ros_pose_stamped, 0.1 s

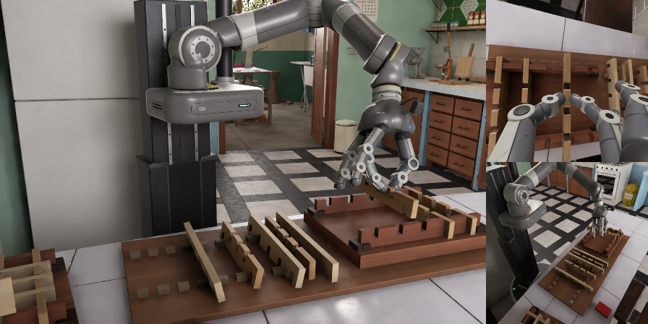R 590 184 135, 36 -28 -89, -27 -94 19, 5, tips 0 -14 174, 30 95 176, 0 14 177, -30 94 177. Base. Camera 1189 -522 415, -83 50 -26, 51 86 0
pose: {position: {x: 0.5897, y: 0.1837, z: 0.1350}, orientation: {x: 0.965, y: -0.114, z: 0.202, w: 0.121}}
gripper: {position: 0.0049}
thumb: {thumb_x: 0.0000, thumb_y: -0.0145, thumb_z: 0.1744}
index: {index_x: 0.0303, index_y: 0.0950, index_z: 0.1758}
middle: {middle_x: 0.0000, middle_y: 0.0137, middle_z: 0.1765}
ring: {ring_x: -0.0303, ring_y: 0.0945, ring_z: 0.1767}
base: {forward: 0.0000, left: 0.0000, turn_left: 0.000}

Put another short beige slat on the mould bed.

pose: {position: {x: 0.5950, y: 0.2089, z: 0.1306}, orientation: {x: 0.966, y: -0.109, z: 0.202, w: 0.123}}
gripper: {position: 0.0000}
thumb: {thumb_x: 0.0000, thumb_y: 0.0106, thumb_z: 0.1611}
index: {index_x: 0.0303, index_y: 0.0952, index_z: 0.1757}
middle: {middle_x: 0.0000, middle_y: -0.0262, middle_z: 0.1517}
ring: {ring_x: -0.0303, ring_y: 0.0944, ring_z: 0.1768}
base: {forward: 0.0002, left: 0.0000, turn_left: 0.000}
